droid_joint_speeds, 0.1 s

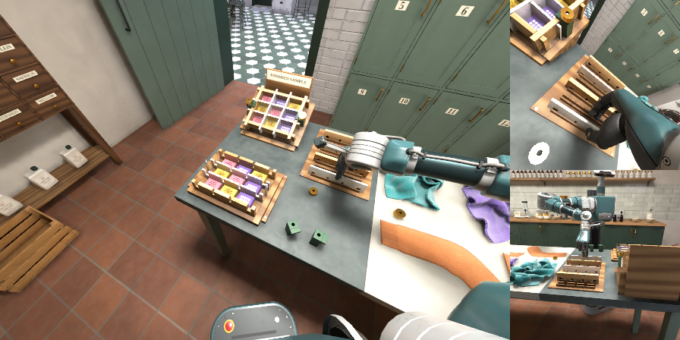R joints 104 75 -122 121 45 -71 91, 485 -331 63, -2 -1 -100, 84 -54 -1, 22, tips 15 29 124, 23 65 125, 7 65 125, -10 40 66, -21 39 59. Torso joints 641. Base. Camera 128 -13 557, 63 -6 -78, -10 -99 0

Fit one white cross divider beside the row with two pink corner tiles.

[-0.07, -0.02, -0.01, -0.02, -0.07, 0.04, 0.06, 0.77, 0.000, 0.000, 0.000, 0.000, 0.000, 0.000, 0.000, 0.000, 0.000, 0.000, 0.000, 0.000, 0.000, 0.000, 0.000, 0.000, 0.000, 0.000, 0.00]
